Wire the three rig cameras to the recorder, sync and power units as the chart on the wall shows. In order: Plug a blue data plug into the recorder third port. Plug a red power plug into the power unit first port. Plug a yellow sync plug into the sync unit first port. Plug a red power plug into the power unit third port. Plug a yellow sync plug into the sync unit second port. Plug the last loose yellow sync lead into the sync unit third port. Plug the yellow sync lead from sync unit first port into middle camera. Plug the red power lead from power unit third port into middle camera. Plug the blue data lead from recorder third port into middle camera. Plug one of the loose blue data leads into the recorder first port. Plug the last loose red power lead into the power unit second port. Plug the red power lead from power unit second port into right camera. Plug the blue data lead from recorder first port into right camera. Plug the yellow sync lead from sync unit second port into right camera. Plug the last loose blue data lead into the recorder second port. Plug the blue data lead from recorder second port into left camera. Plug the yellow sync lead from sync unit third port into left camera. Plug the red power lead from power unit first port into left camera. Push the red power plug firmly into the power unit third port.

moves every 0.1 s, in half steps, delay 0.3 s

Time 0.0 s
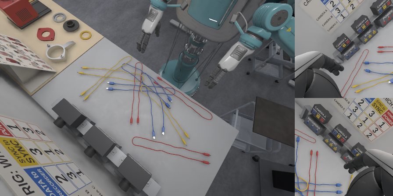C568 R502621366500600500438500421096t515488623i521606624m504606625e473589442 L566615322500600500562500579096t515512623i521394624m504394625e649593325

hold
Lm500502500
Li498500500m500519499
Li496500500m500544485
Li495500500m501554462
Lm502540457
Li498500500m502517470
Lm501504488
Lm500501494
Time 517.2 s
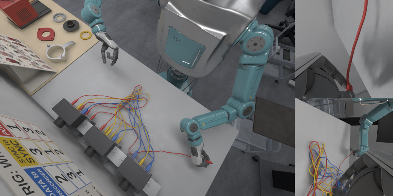C568 R451649358478572434595500469012t515527624i515567625m506543574e445605465 L575682240577555468539500592001t515465624i516443626m507455562e615655302

L447454541500562500500t504473488i506528487
L443462541500562500500t504469486i506530484e541462484
L439468540500562500500t505467484i507533482
L437472539502562501500
L437476539502564501500
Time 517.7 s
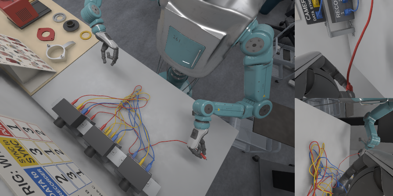C568 R451649358478572434595500469012t515527624i515567625m506543574e445605465 L562666249549555432581500558000t515465624i516444626m507455562e629649301

L436480536502564501500
L434482533502562501500
L431486529501562503500
L429490524501564503500
L426496516500564500500
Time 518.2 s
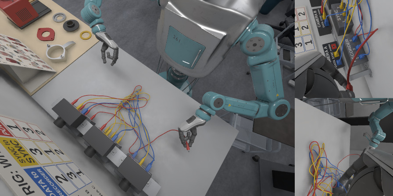C568 R451649358478572434595500469012t515527624i515567625m506543574e445605465 L545659258509555417600499510000t515464624i516444626m507455562e637638296

L421498509502562501500
L411502496502548501500
L403506485501532503500
L400516473501518503500
L406522460
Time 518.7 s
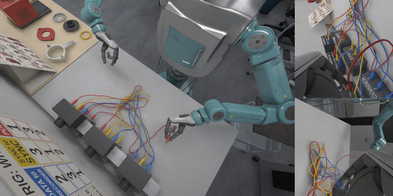C568 R451649358478572434595500469012t515527624i515567625m506543574e445605465 L522657267458556428586499449000t515464624i516444626m507455562e634629288

L424526451
L441526448
L460522454
L473516467
L486508482t504470486i506530484
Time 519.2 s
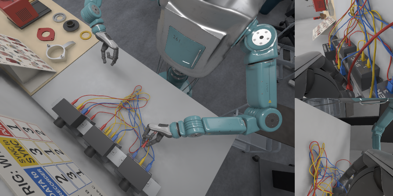C568 R451649358478572434595500469012t515527624i515567625m506543574e445605465 L498661259447556436577501436000t515464624i516444626m507455562e612630282

Lt503477490i505524489
L501500498t502484494i503517493m500499499
Lt502485495i503516494
hold
L501502498501504498500m500501501
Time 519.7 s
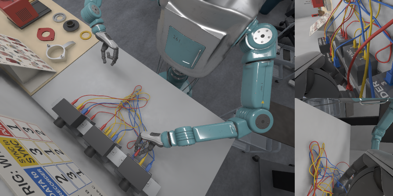C568 R451649358478572434595500469012t515527624i515567625m506543574e445605465 L491665252447556436577501436000t515464624i516444626m507455562e604629281

L500502496502508496500
L499500493501508498500
L496498494
L496500494e493490497
L494500493499502497500e491490496
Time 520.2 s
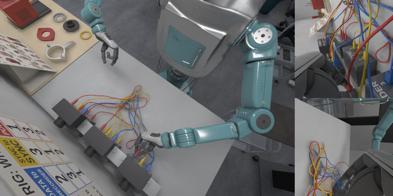C568 R451649358478572434595500469012t515527624i515567625m506543574e445605465 L491665251446557438575500434001t515465624i517444626m507455562e603628280

L494500493
L497500496499502497500t503482494i503518493
Lt503478492i503521491
L499500497t503475490i503524489
Lt503473488i502528486
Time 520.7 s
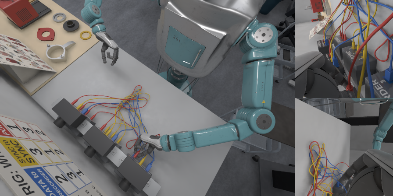C568 R451649358478572434595500469012t515527624i515567625m506543574e445605465 L490665250445557439573499432001t516465624i517444626m507455563e602626279

Lt504470486i504531484
Lt505467484i507533482
L496500498
L494500495497496496500
L491498491494494495500
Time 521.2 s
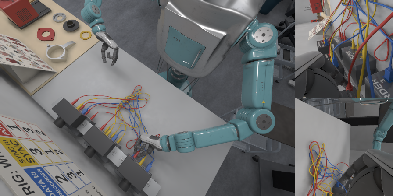C568 R451649358478572434595500469012t515527624i515567625m506543574e445605465 L490665250445557440573499432000t516464624i517444626m507455563e601626279

L493498492494496495500
hold
hold
L495498491
L493498486496504498500
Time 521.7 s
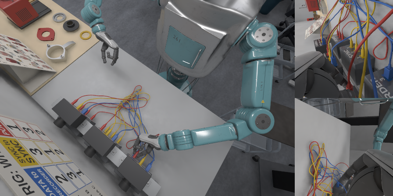C568 R451649358478572434595500469012t515527624i515567625m506543574e445605465 L489665249448557437574494433000t517464624i516444626m507455563e600625279

L492498483494506495500
L494498484495504496500
hold
L495500491498500499500
hold
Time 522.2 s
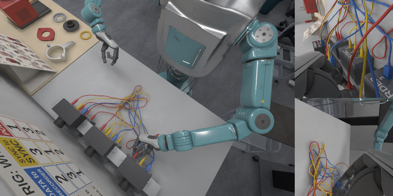C568 R451649358478572434595500469012t515527624i515567625m506543574e445605465 L489664249447557437572491432000t518464624i516443626m507455563e599624278

Lt501468484i507533481
L499500493501496503500
L503502499505492509500
L503502504506492510500
L503500504
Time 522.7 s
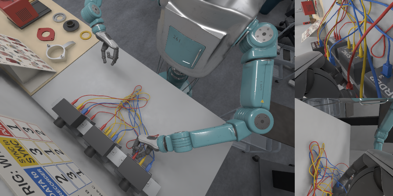C568 R451649358478572434595500469012t515527624i515567625m506543574e445605465 L489665248448557437572490431000t518464624i516444626m507455563e598624278

Lt502474488i505528486
Lt501481493i504522491m500499499
Lt502477490i505525488
L502500501t501488496i502513495m499500500
Lt501500500i501500500m500501501
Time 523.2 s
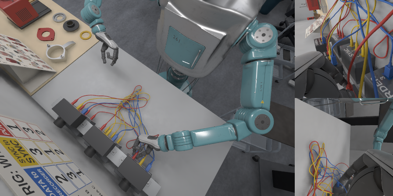C568 R451649358478572434595500469012t515527624i515567625m506543574e445605465 L489665249448557437575496434000t516464624i516443626m507455563e600625279

L500500500t500501500i500499500
L500500500t500501500i500499500
Lt500501499i500499499
Lt500502499i500498499
L506492505t500508500i499491499m500500502
L515476516t500509501i499491500m500501507
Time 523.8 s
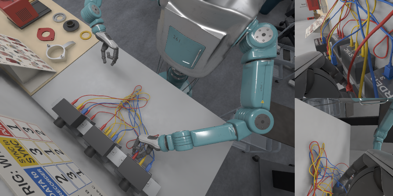C568 R451649358478572434595500469012t515527624i515567625m506543574e445605465 L489665249448557437575496434003t515466624i516441626m507455563e600625279

L529460527t500505501i499494500m500500505
L548448538500502500500m500500503
L566446542503506499500m499502504
L580450542504510497500m499502504
L588460538505512498500e594454507
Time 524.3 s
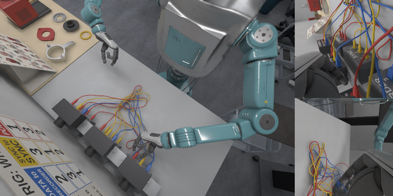C568 R451649358478572434595500469012t515527624i515567625m506543574e445605465 L492660252448557437575495434015t515475624i515432625m507456568e604624278

L595468532505512498500m500499502
L600476527505512498500
L603482525505512498500
L604488523505512498500i500501500m500499502
L606490519505512498500
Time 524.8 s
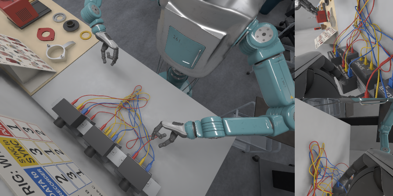C568 R451649358478572434595500469012t515527624i515567625m506543574e445605465 L514648262444559443569496428015t515474625i515431625m506458572e627614280

L605490517504514497500
L601490515504514497500
L592492512505510498500
L577494510504508500500
L553494505
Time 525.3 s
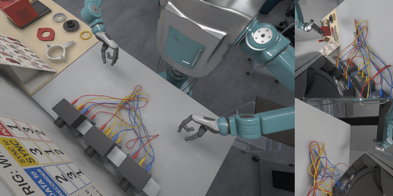C568 R451649358478572434595500469012t515527624i515567625m506543574e445605465 L541645268439563451561498421015t515474625i515432625m506456574e651603292

L523498502
L504500500
hold
hold
R488512492496504503500
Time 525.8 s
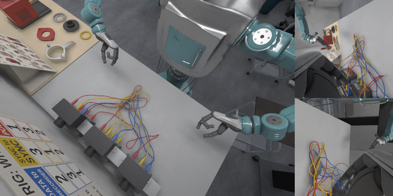C568 R451649358478572434595500469012t515527624i515567625m506543574e445605465 L558643271437564457556500417015t515474625i515432625m506456574e661593302

R472526484495506506500t501510498i501490498m500500499
R457540475491510509500t500501500i500498500m500500501
R447548468490512513500t501508498i501492498m500501500
R444552464487514514500t502520493i503481493m500500497
R443552462486516516500t500502500i500498500m500501500
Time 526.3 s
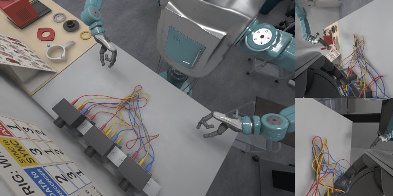C568 R448652356475570433594502467009t515529624i516564625m506543574e445608464 L558643271437564457556500417015t515474625i515432625m506456574e661593302

R445554458486516516500t499491503i498510503m500500501
R445554456488516516500i498511503
R449554454488516516500
R453554449486514516500
R456554444487514514500
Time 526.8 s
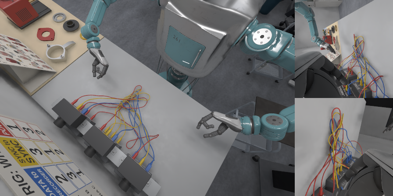C568 R431666345457556430588509453003t515534623i516561625m506544574e446625458 L558643271437564457556500417015t515474625i515432625m506456574e661593302

R459554441490512513500t500499500
R466550437494508508500
R469548434
R473546436499502502500
R478542443
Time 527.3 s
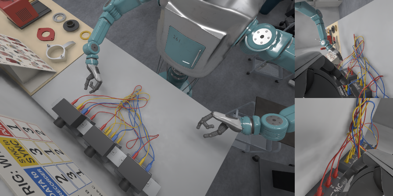C568 R419680331443543430580514442009t515530624i515564625m506544574e451642444 L558643271437564457556500417015t515474625i515432625m506456574e661593302

R485534457
R489522473
R493512486
hold
hold
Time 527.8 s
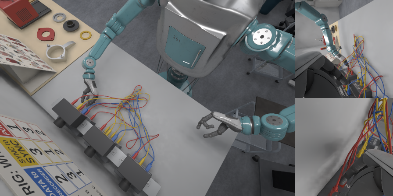C568 R413690317441542430580514441009t515529624i515564625m506544574e455650424 L558643271437564457556500417015t515474625i515432625m506456574e661593302

hold
hold
hold
R499500502
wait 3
Rt500505500i500496500
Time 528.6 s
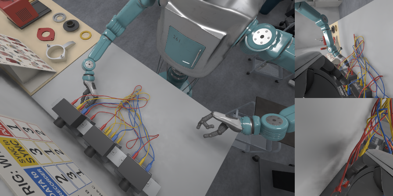C568 R412692315441542431580514441009t515529624i515564625m506544574e455651421 L558643271437564457556500417015t515474625i515432625m506456574e661593302

R501502498
Rt500505500i500496500
Rt500505500i501496500
Rt500502500i500498500
Rt501510497i502490497m500500499
Rt502518493i503482493m500500497
Rt502523490i504477489
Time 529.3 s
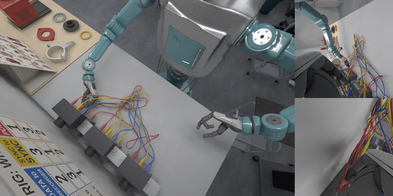C568 R412692315441542431580514441002t515535624i516559625m506544574e455651421 L558643271437564457556500417015t515474625i515432625m506456574e661593302

Rt502523490m500500497
Ri504478489m500500497
Rm500500497
Rm500500497
Rm500500497
hold
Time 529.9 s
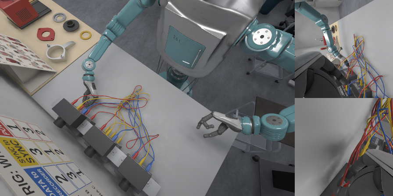C568 R412692315441542431580514441000t516540623i517555625m506544570e455651421 L558643271437564457556500417015t515474625i515432625m506456574e661593302

Rt502521491i504479491m500500497
R497500496t502519492i503481492m500500497
R494498493501498503500t502518493i503482492
R492498489503498504500i501482492m500501498
R494500488503498504500t502512495i496493496
R496500489t501509497i494498499
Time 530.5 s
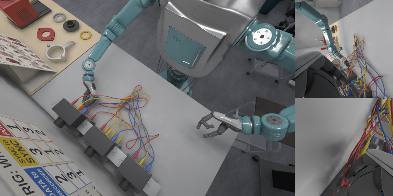C568 R412692315441542431580514441000t515542623i522551624m506544564e455651421 L558643271437564457556500417015t515474625i515432625m506456574e661593302

Ri495495498
Rt505509497i499491496
Ri501491496
R496490485t507508498i501493497
R499492488498500499500t507503499i500498499m500500502
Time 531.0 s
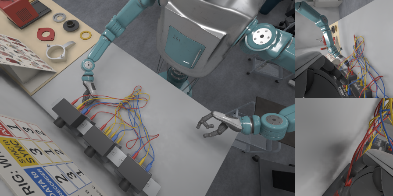C568 R411693315441542431580517442000t509545621i518549623m506545563e455650420 L558643271437564457556500417015t515474625i515432625m506456574e661593302

R500492491496500498500t506492502i499508502m500498507
R502494496495502497500t505486503i497515503m500498509
R503494499t505486503i497517503m500500506
R504494500499502497500i497515502m500500503
Rm500500502
R502500501i499500500m500500502
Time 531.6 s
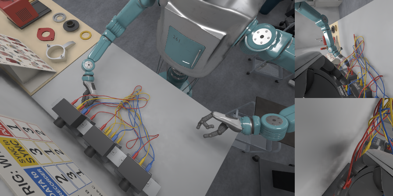C568 R411693315441541431580515441000t514535624i517557625m506543570e455651420 L558643271437564457556500417015t515474625i515432625m506456574e661593302

R503500499i500498500m500500502
hold
Ri500498500
hold
hold
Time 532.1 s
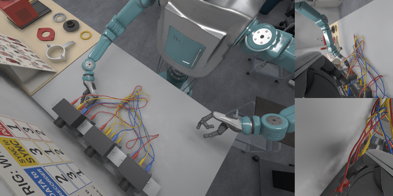C568 R412692315441542431579514441010t515529624i515565626m506543574e455651421 L558643271437564457556500417015t515474625i515432625m506456574e661593302

hold
R498498495
R496498489
R494498488
R494500490
R493500492
R494498490
R496500494
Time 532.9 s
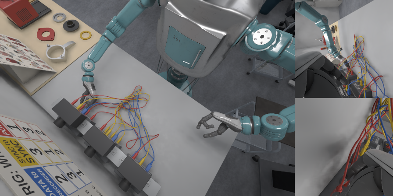C568 R411692313441542431579514441009t515529624i515564626m506543574e455651419 L558643271437564457556500417015t515474625i515432625m506456574e661593302

hold
hold
hold
Rt500505500i501494500
hold
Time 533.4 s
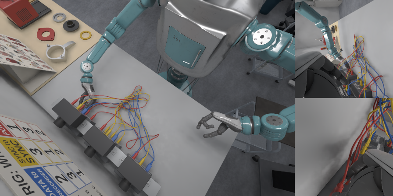C568 R410692312441542431579514441009t515529624i515564626m506543574e455650416 L558643271437564457556500417015t515474625i515432625m506456574e661593302

Rt500505500i501493500
Rt500505500i500493500
Rt501505498i501493497
Rt502516494i503483492m500500498
Rt503526489i505475487m500500497
Rt503528488i505474487m500500497
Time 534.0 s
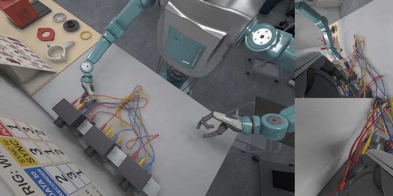C568 R410692312441542431579514441002t515534625i516558627m506543574e455650417 L558643271437564457556500417015t515474625i515432625m506456574e661593302

Ri505474487m500500497
Rm500500497
Rm500500497
Rm500500497
hold
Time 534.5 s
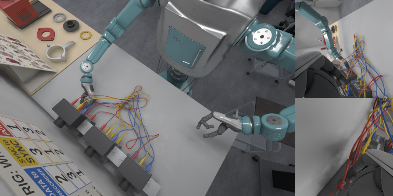C568 R410692312441542431579514441000t515535624i516556625m506544570e455650416 L558643271437564457556500417015t515474625i515432625m506456574e661593302

Rm500500497
hold
Rm500500497
hold
hold
R501500503m500501499
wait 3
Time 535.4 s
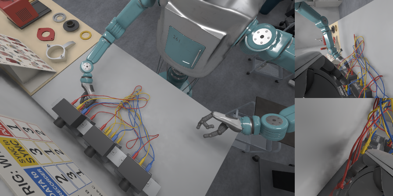C568 R410692312441542431579514441000t515535624i516556625m507544563e455650416 L558643271437564457556500417015t515474625i515432625m506456574e661593302

hold
R500500500499498502500t504529487i505472486
R496500498501498503500
R494500495
R492500494503498504500i505471485
hold
R494498495
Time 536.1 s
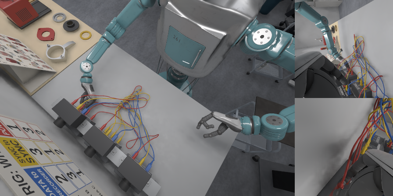C568 R410692312441542431580515442000t515536624i516557625m507545563e455650416 L558643271437564457556500417015t515474625i515432625m506456574e661593302

hold
hold
R493498492t504533483i506466480
R491498491501500503500t505535482i507465479
R489498490503498504500
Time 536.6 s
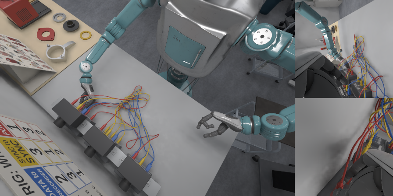C568 R409692312442542431580517443000t515536624i517557625m507545563e455650415 L558643271437564457556500417015t515474625i515432625m506456574e661593302

R489496490503498504500
hold
hold
R494498495496504498500t503527488i505472486
R497498496494506495500t501509497i502490497
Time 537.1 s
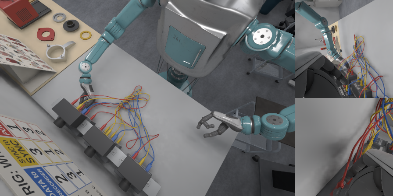C568 R409692311442542431581519444000t516536624i516557625m507545563e454649414 L558643271437564457556500417015t515474625i515432625m506456574e661593302

R498500499494504495500t500499500i500501500
R498500499495502496500t500499500
Rt500499500i499501500
Rt500498500i499502500
R500500500t500495500i499505500m500500502
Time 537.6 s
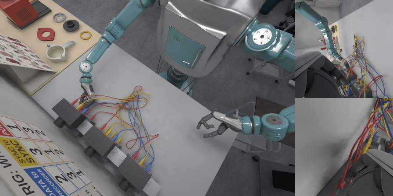C568 R409692311441542431580515442002t515535624i517558626m507545563e455650415 L558643271437564457556500417015t515474625i515432625m506456574e661593302

R504500502t500494500i499507499
R509494513t500496500i499505499m500499507e494498526
R516488527i500502500m500499504e491496547
R522476546m500498505e489492570
R527466559m500499504e488484585
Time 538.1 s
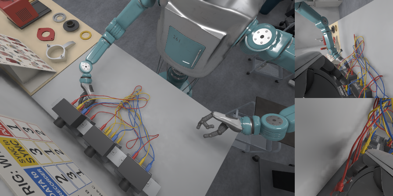C568 R409692311442542431580514441009t515530624i515564626m507545564e455650415 L558643271437564457556500417015t515474625i515432625m506456574e661593302

R527458568500500500500
R525452569
R526450567m499501502
R529450565
R532450564
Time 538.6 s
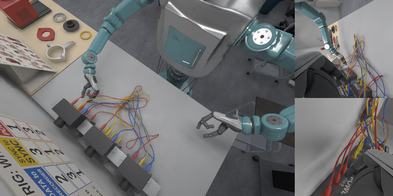C568 R414686322441542431580514441011t515528624i515566626m507542571e452647434 L558643271437564457556500417015t515474625i515432625m506456574e661593302

R534450565
R534450563m500500501
R538450560
R537450557
R534454554
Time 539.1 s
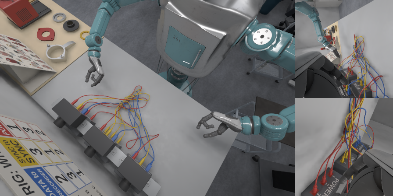C568 R422672340441542431579514441012t515528624i515566626m506543573e450633456 L558643271437564457556500417015t515474625i515432625m506456574e661593302

R531462541
R523472531e486382491 Le500502500
R512484517e494438493
hold
hold
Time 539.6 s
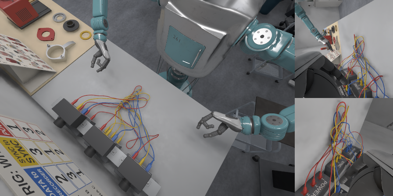C568 R432660356441542431580514441012t515528624i515566626m506543574e446601467 L558643271437564457556500417015t515474625i515432625m506456574e661593302

hold
hold
hold
hold
hold
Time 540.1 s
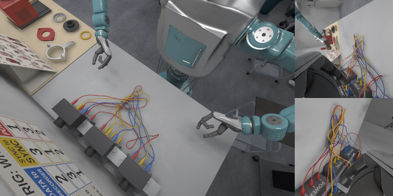C568 R434657359442542431580514441012t515528624i515566626m506543574e445593466 L558643271437564457556500417015t515474625i515432625m506456574e661593302

hold
hold
hold
hold
hold
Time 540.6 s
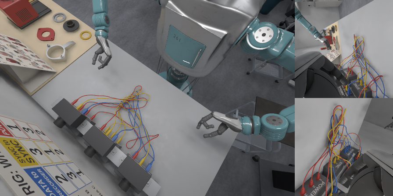C568 R434657359442542431580514441012t515528624i515566626m506543574e445593466 L558643271437564457556500417015t515474625i515432625m506456574e661593302

hold
